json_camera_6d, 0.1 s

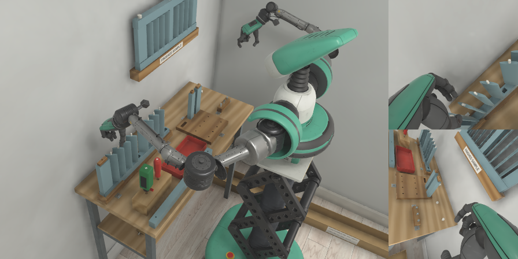R 275 -433 1935, -6 73 68, -96 14 -23, 41, tips 16 9 116, 15 85 118, 6 43 74, -9 40 66, -21 39 59. L -298 39 1457, 0 75 66, 76 43 -49, 34, tips 12 -22 124, 21 -71 125, 4 -71 126, -10 -40 67, -22 -39 60. Base. Camera 1291, 6 -73 -68
{"right": {"position": [0.275, -0.433, 1.935], "rotation": [0.267, 0.669, -0.694, -0.962, 0.140, -0.235], "gripper": 0.041, "thumb": [0.016, 0.009, 0.116], "index": [0.015, 0.085, 0.118], "middle": [0.006, 0.043, 0.074], "ring": [-0.009, 0.040, 0.066], "little": [-0.021, 0.039, 0.059]}, "left": {"position": [-0.298, 0.039, 1.457], "rotation": [0.652, -0.500, 0.570, 0.758, 0.429, -0.490], "gripper": 0.034, "thumb": [0.012, -0.022, 0.124], "index": [0.021, -0.071, 0.125], "middle": [0.004, -0.071, 0.126], "ring": [-0.010, -0.040, 0.067], "little": [-0.022, -0.039, 0.060]}, "base": [0.000, 0.000, 0.000]}

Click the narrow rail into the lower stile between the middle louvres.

{"right": {"position": [0.275, -0.432, 1.936], "rotation": [0.267, 0.669, -0.694, -0.962, 0.140, -0.235], "gripper": 0.040, "thumb": [0.015, 0.009, 0.116], "index": [0.015, 0.085, 0.118], "middle": [0.006, 0.043, 0.074], "ring": [-0.009, 0.041, 0.066], "little": [-0.021, 0.039, 0.059]}, "left": {"position": [-0.266, 0.006, 1.491], "rotation": [0.641, -0.505, 0.578, 0.767, 0.425, -0.480], "gripper": 0.034, "thumb": [0.012, -0.023, 0.124], "index": [0.021, -0.071, 0.125], "middle": [0.004, -0.071, 0.126], "ring": [-0.010, -0.040, 0.067], "little": [-0.021, -0.039, 0.060]}, "base": [0.000, 0.000, 0.000]}
